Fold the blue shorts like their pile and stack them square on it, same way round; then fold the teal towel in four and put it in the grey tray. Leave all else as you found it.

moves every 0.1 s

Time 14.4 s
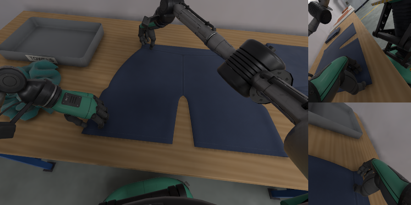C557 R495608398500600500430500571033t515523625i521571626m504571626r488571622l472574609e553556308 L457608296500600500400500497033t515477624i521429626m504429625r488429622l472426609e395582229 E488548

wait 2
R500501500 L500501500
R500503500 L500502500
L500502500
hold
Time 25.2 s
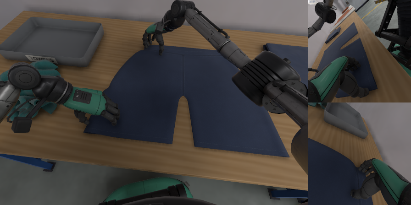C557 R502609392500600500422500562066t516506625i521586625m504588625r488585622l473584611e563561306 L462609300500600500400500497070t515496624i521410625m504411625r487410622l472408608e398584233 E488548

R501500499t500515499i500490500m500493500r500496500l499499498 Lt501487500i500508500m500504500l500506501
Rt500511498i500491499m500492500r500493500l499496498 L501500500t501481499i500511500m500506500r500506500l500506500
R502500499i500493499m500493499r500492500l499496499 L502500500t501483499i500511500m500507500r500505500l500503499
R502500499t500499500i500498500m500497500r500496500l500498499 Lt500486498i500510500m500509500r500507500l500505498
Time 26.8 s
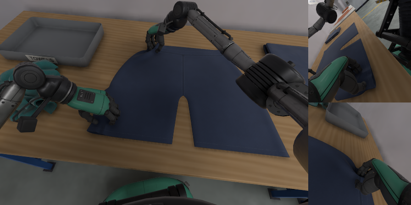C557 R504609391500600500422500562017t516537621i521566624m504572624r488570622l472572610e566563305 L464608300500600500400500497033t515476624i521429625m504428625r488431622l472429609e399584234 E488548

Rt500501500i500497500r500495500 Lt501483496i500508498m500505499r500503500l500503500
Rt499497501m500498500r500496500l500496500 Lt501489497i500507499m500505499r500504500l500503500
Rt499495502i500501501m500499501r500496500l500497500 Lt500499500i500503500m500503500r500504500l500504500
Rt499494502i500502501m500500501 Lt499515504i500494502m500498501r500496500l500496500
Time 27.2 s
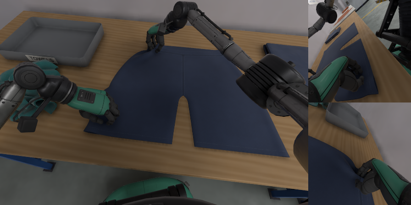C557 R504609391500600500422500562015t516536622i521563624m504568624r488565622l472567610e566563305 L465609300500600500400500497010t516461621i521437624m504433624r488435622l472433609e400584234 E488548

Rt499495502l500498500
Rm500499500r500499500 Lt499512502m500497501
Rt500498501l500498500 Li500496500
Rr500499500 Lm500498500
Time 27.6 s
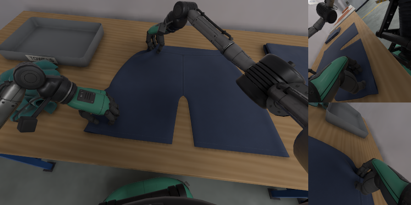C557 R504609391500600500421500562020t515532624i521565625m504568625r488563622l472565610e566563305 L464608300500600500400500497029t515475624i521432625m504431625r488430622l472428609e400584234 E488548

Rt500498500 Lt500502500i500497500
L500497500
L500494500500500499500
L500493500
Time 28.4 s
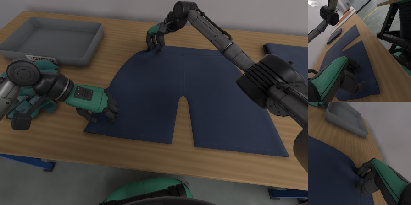C557 R504609391500600500421500562022t515530624i521565625m504568625r488562622l472564610e566563305 L464605300502600500400502497035t515478624i521428625m504428625r488427622l472426609e399584235 E488548

L500500500500500499500t500503500i500498500m500497500r500497500
L500500500500500499500t500504500i500497500m500496500r500497500l500497500
L499500500500500499500m500497500
L499499500500500499500t500506500i500495500m500495500r500495500l500495500
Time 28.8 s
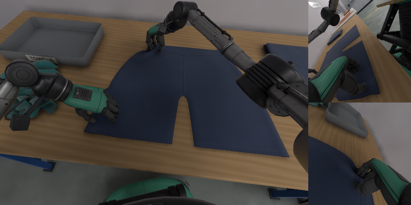C557 R504609391500600500421500562022t515530624i521565625m504568625r488562622l472564610e566563305 L464606300504600500400504497043t515482624i521424625m504424625r487424622l472422609e399584234 E488548

L499499499500500499500t500503500i500498500m500498500r500498500l500498500
L499500499500500499500t500506500i500494500m500494500r500494500l500494500
L500500500500500499500t500502500i500498500m500498500r500498500l500498500
L500500500500500499500t500507500i500493500m500494500r500493500l501496500
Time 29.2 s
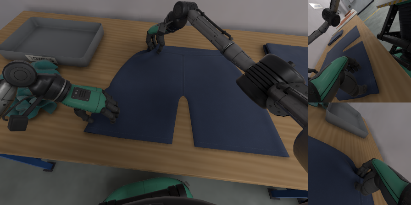C557 R504609391500600500421500562022t515530624i521565625m504568625r488562622l472564610e566563305 L464606300505600500400505497052t515487624i521420625m504419625r487419622l472417609e399584233 E488548

L499500500500500499500t501502500i500498500m500499500r500498500
L499500499500500499500t501506500i500493500m500494500r500494500l501496500
Lt500502500i500498500m500498500r500498500l500497500
Lt500506500i500495500m500494500r500494500l500497500
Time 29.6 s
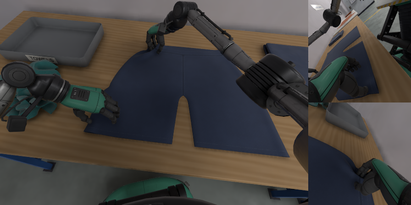C557 R504609391500600500421500562022t515530624i521565625m504568625r488562622l472564610e566563305 L464606299507600500400507497063t515492624i521414625m504414625r487414622l473412609e399584233 E488548

L500500500500500499500t500504500i500497500r500496500l500497499
L499501500l500497499
L499502500l500498499
L500503500
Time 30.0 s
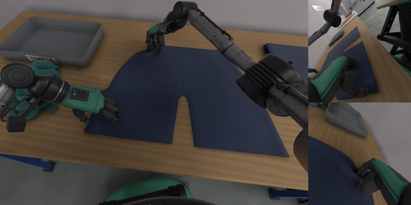C557 R504609391500600500421500562022t515530624i521565625m504568625r488562622l472564610e566563305 L463606300507600500400507497070t515496624i521411625m504410625r487410622l473411609e399584232 E488548

L501504500
L500504500
L500504500
L500504500
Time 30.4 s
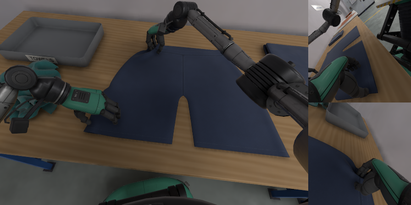C557 R504609391500600500421500562022t515530624i521565625m504568625r488562622l472564610e566563305 L463608300507600500400507497070t515496624i521411625m504410625r487410622l473412609e399585232 E488548

L500503500
hold
hold
L500502500t500497500i500502500m500502500r500502500l499498500
L501502500t500494500m500501500r500506500l499502500
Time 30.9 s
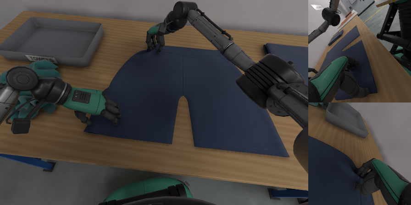C557 R504609391500600500421500562022t515530624i521565625m504568625r488562622l472564610e566563305 L463608300507600500400507497070t515496624i521411625m504411625r487410622l473412609e399585232 E488548

Lt500497500i500502500m500502500r500502500l499500500
L502502499t500496500r500505500l500504500
L502502499t500491500i500504500m500503500r500504500
L502502500t500493500i500505500m500505500r500505500l500504500
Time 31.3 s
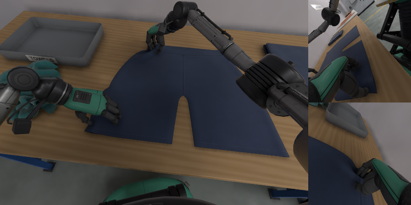C557 R504609391500600500421500562022t515530624i521565625m504567625r488562622l472564610e566563305 L464608300507600500400507497067t515495624i521413625m504412625r487415622l472414610e399585232 E488548

L502502500i500505500m500505500r500504500l500502500
L502502500t500494500i500505500m500505500r500505500l500504500
L503502500i500505500m500505500
Li500505500m500505500r500505500l500503500
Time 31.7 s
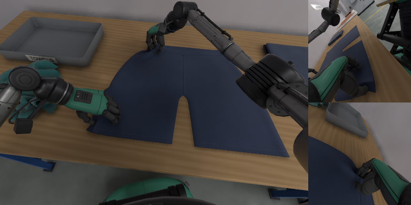C557 R504609391500600500421500562022t515530624i521565625m504567625r488562622l472564610e566563305 L464608300507600500400507497056t515490624i521419625m504418625r487421622l473419610e399585232 E488548

L502502500t500494500i500505500m500505500l500503500
L502502499i500505500m500505500r500505500l500504500
L502502499t500495500i500505500m500505500
L502502500t500493500i500505500m500505500r500505500l500504500
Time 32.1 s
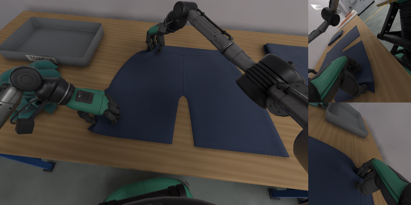C557 R504609391500600500421500562022t515530624i521565625m504567625r488562622l472564610e566563305 L465608300507600500400507497046t514486624i521425625m504425625r487426622l472423610e400585232 E488548

L502502500t501495500i500504500m500505500l500504500
Lt500495500
Lt500495500
hold
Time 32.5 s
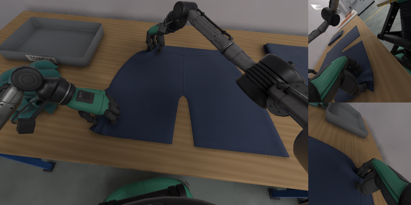C557 R504609391500600500421500562022t515530624i521565625m504567625r488562622l472564610e566563305 L466608300507600500400507497037t514483624i521430625m504430625r487430622l472427610e400585233 E488548

Lt501495500
Lt501495500
Lt501495500i500503500m500501500r500504500l500505500
Lt501489498i500506498m500503499r500506500l500507500
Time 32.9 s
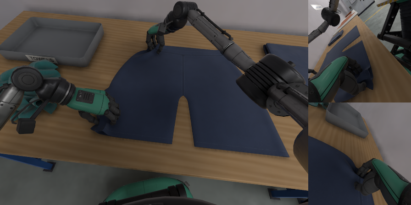C557 R504609391500600500421500562022t515530624i521565625m504567625r488562622l472564610e566563305 L466608300507600500400507497034t515479624i521430625m504430625r487430622l472427610e400585233 E488548

Lt502483497i500510498m500506499r500506500
L501502500t501487497r500505500l500504500
Lt500495499i500503500l500503500
Lt500502501i500501501m500502500r500504500l500504500
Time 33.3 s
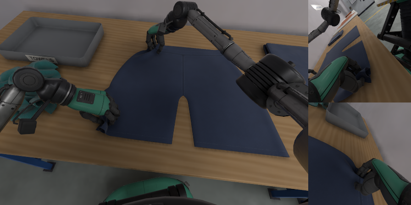C557 R504609391500600500421500562022t515530624i521565625m504567625r488562622l472564610e566563305 L466609300507600500400507497012t516465622i521439624m504436624r487437622l472435610e400585233 E488548

Lt500504502i500499501l500504500
Lt500504502m500501501r500503500
Lm500502500r500503500l500503500
Lt499503501i500500501r500503500
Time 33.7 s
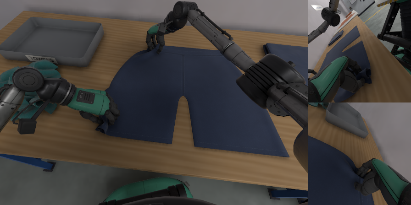C557 R504609391500600500421500562022t515530624i521565625m504567625r488562622l472564610e566563305 L466609300508600500400508497015t516468623i521439624m504437625r487441622l472439610e400585233 E488548

Lm500502500
R500500499t500499501i500501501r500501500l500502500 Lt500504501i500499501m500499501r500498500l500498500
R501500499i500500501m500498501r500503500l500503500 L500501500t500503501i500497500r500494500l500495500
Rt500503500i500499500m500499500r500500499l501500500 L501501500i500496500m500497500r500492500l501493500
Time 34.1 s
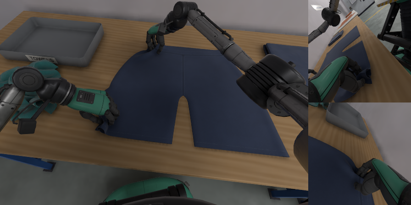C557 R504609390500600500421500562023t515529624i521566626m504567625r488563622l472565610e566563305 L466609300508600500400508497015t515469623i521439625m504437625r487440622l472438610e400585233 E488548

R501500499t501511497i500494498m500497499r500498500l500498500 Li501500500m501500500r500498500l501498500
R501500499t502518494i500491497m500495498r500496500l500496500 L501501500t500497500i500504500m500502500r500506500l500506500
R502500499i500492498 L501500499t500491498i500507499m500504499
Rt501509497 L502500499t501485495i499509497m500505498
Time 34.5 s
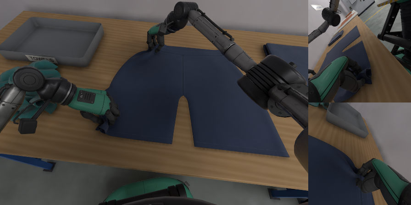C557 R505609390500600500421500562003t516543620i521558623m504563624r488561622l472562610e567563304 L467609300507600500400507497012t515467624i521441625m504438625r487442622l472440610e400586233 E488548

Lt501485495i499508497m500505498r500503500
R501499499i500496499m500499500r500499500l500499500 L501500500l500501500
Rt500504499m500498500 L501500500t501492498m500502500
R501500499r500498500 L502500500
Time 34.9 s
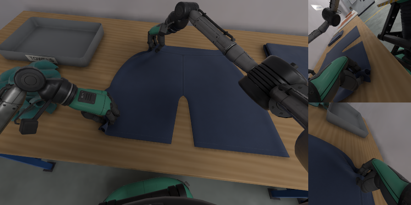C557 R505609390500600500422500562001t516544620i521559624m504561624r488560622l472561610e568563304 L467609300507600500400507497002t515460622i520443624m504442624r487444622l472442610e400586233 E488548

Rt500505499i499495499l500499500 Li500506498m500502499r500501500l501501500
Rm500498500r500498500l500498500 Lt501492497i500507498m500503499r500502500l501502500
Rt500506498
Ri500494498m500498500r500498500l501498500 Lt501491497
Rt501507498i500493498 Li500507498
hold
Rm500498500l500499500 Li500508498m500503500l500501500
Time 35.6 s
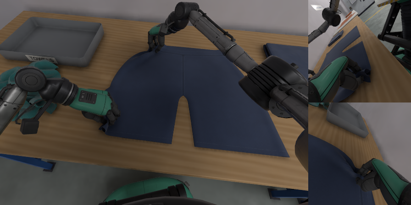C557 R505609390500600500421500562000t516544622i521559625m504559624r488556622l473558610e568563304 L467609300508600500400508497001t515460622i521444625m504443624r487446622l473445610e400586233 E488548

Ri500492497m500497499r500499500 Lm500504499r500501499
Rt501508497l500498500 Lt501490496
Rr500498500 Lt501489496i499508497m500504499r500502500l500501500
L500500500
R501499499 L500499500
R501496499 L500496500t501488496i500509497l500501500
R501493500 L501493500
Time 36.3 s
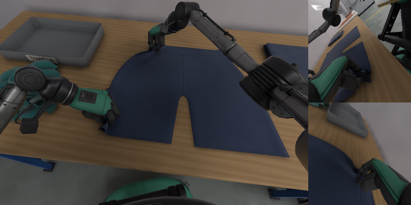C557 R505609389500600500421500562000t516545622i521559625m504559624r488554622l473556610e568563304 L467608300507600500400507497001t515460622i520444625m504444625r487448622l473446610e400586233 E488548

R501489500 L501490499
R502488500 L501488499m500504499r500502499
R502487499 L501487500t501488496l500501500
R502488499 L502487500
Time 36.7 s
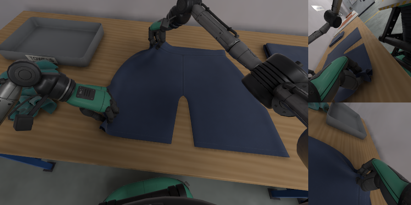C557 R506604389500600500421500562000t517545622i521559625m504559624r488554622l473556610e569562304 L468603300507600500400507497001t515460623i521444625m504444625r487449622l473447610e400585235 E488548

R502490500 L501489500t501487495i499510496m501504498
R501492500 L501492500
R500495499 L500495500
hold
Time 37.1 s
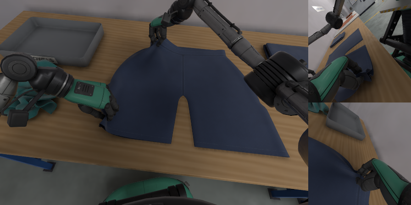C557 R506601389500600500422500562000t517545622i521559625m504559624r488554622l473556610e570561305 L468600300507600500400507497000t516460623i521444625m504444625r487449622l472448610e400584237 E488548

R500499500
hold
hold
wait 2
R503497499 L503493499500500499500
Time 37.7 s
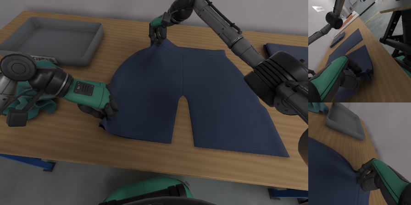C557 R507600389500600500421500562000t517545622i521559625m504559624r488554622l473556610e570561305 L468600299507600500400507497000t516460623i521444625m504444625r487449622l472448610e400584237 E488548

R505495499501500501500 L506486499500500498500
R506493499502500502500 L507481499500500498500
R506493499502500502500 L508479499500500498500
R506492499501500502500 L510477499500500497500
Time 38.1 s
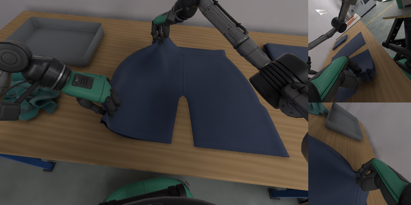C557 R509597389497600502422497562000t517545622i521559625m504559624r488554622l473556610e573561304 L472591299511599500401511497000t516460623i521444625m504444625r487449622l472448610e401584240 E488548

R505492499501500502500 L511476499500500496500
R506491499502500502500 L513475498500500496500
R507491499502500503500 L515474498500500496500
R508490499502500503500e512498497 L517474498500500496500
